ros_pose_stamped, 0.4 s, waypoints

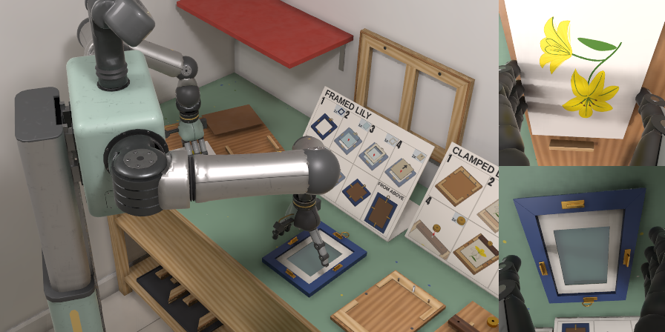R 486 -19 81, 0 -1 -100, -47 88 -1, 126, tips 0 -82 141, 23 79 143, 0 79 143, -23 80 143. L 290 514 32, 0 -2 -100, -13 99 -2, 125, tips 0 71 144, 23 -72 146, 0 -72 145, -23 -71 145. Base. Camera -1 -1373 1443, 20 77 -61, 97 -25 -1
right_pose: {position: {x: 0.4863, y: -0.0193, z: 0.0807}, orientation: {x: -0.242, y: 0.970, z: -0.003, w: 0.000}}
right_gripper: {position: 0.1261}
right_thumb: {thumb_x: 0.0000, thumb_y: -0.0817, thumb_z: 0.1411}
right_index: {index_x: 0.0230, index_y: 0.0794, index_z: 0.1434}
right_middle: {middle_x: 0.0000, middle_y: 0.0795, middle_z: 0.1433}
right_ring: {ring_x: -0.0230, ring_y: 0.0798, ring_z: 0.1435}
left_pose: {position: {x: 0.2895, y: 0.5143, z: 0.0321}, orientation: {x: 0.064, y: -0.998, z: 0.009, w: 0.000}}
left_gripper: {position: 0.1250}
left_thumb: {thumb_x: 0.0000, thumb_y: 0.0712, thumb_z: 0.1438}
left_index: {index_x: 0.0230, index_y: -0.0725, index_z: 0.1460}
left_middle: {middle_x: 0.0000, middle_y: -0.0716, middle_z: 0.1450}
left_ring: {ring_x: -0.0230, ring_y: -0.0713, ring_z: 0.1452}
base: {forward: 0.0000, left: 0.0000, turn_left: 0.000}

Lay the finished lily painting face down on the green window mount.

right_pose: {position: {x: 0.4863, y: -0.0192, z: 0.0813}, orientation: {x: -0.242, y: 0.970, z: -0.003, w: 0.000}}
right_thumb: {thumb_x: 0.0000, thumb_y: -0.0824, thumb_z: 0.1414}
right_index: {index_x: 0.0230, index_y: 0.0799, index_z: 0.1430}
right_middle: {middle_x: 0.0000, middle_y: 0.0800, middle_z: 0.1429}
right_ring: {ring_x: -0.0230, ring_y: 0.0792, ring_z: 0.1433}
left_pose: {position: {x: 0.2884, y: 0.5144, z: 0.0595}, orientation: {x: 0.065, y: -0.998, z: 0.009, w: 0.000}}
left_gripper: {position: 0.1106}
left_thumb: {thumb_x: 0.0000, thumb_y: 0.0442, thumb_z: 0.1504}
left_index: {index_x: 0.0230, index_y: -0.0682, index_z: 0.1475}
left_middle: {middle_x: 0.0000, middle_y: -0.0578, middle_z: 0.1483}
left_ring: {ring_x: -0.0230, ring_y: -0.0562, ring_z: 0.1483}
base: {forward: 0.0000, left: -0.0001, turn_left: 0.000}
